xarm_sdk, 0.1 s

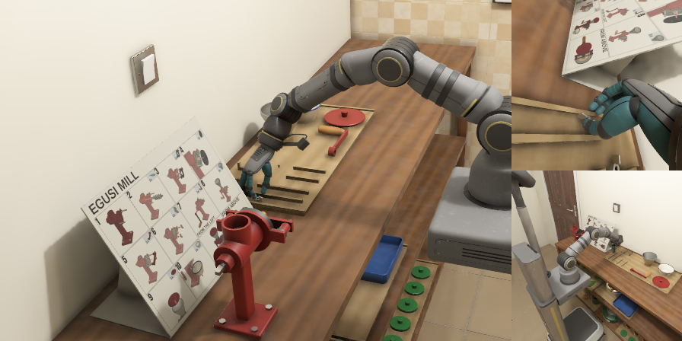R 614 57 39, 0 0 -100, 54 84 0, 18, tips 13 26 103, 18 55 104, 3 58 104. Base. Camera -59 1409 909, 39 -79 -47, -91 -41 -8
arm.set_servo_cartesian([613.7, 56.7, 39.1, 179.8, 0.0, 147.4])
arm.set_gripper_position(187)
arm.move_thumb(13.0, 26.0, 102.9)
arm.move_index(17.9, 54.6, 104.3)
arm.move_middle(3.4, 57.9, 104.2)
base.move(0.0, 0.0, 0.0)

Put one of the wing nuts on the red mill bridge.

arm.set_servo_cartesian([614.2, 57.1, 35.5, 179.7, 0.1, 147.4])
arm.set_gripper_position(268)
arm.move_thumb(12.5, 20.5, 104.7)
arm.move_index(17.9, 58.8, 105.7)
arm.move_middle(3.4, 58.9, 105.0)
base.move(0.0, -0.2, 0.0)
